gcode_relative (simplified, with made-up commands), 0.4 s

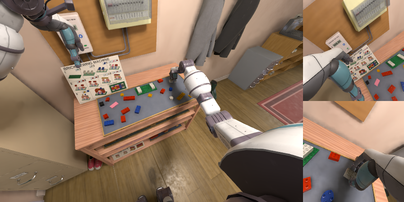R 828 -479 827, 1 0 -100, 99 -11 1, 25, tips 21 37 153, 33 83 154, 8 82 154. L 688 129 1250, 0 0 -100, -100 0 0, 119, tips 22 14 152, 30 -130 154, 6 -130 154. Camera 150 -25 1497, 59 -21 -78, -33 -94 0

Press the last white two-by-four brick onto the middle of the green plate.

T1 G91 G1 X1.8 Y43.4 Z11.7 A0.4 B0.1 C16.0 S10.7
